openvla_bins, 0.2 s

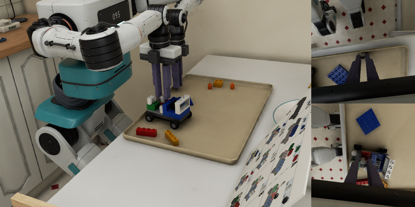R 24 -31 1095, 7 89 45, 82 21 -54, 22. L 87 -76 1305, 7 89 45, 47 -43 77, 14. Base. Camera 1310, -7 -89 -45

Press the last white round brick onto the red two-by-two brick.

127 114 119 128 130 129 51 126 108 116 128 125 126 1 128 128 128
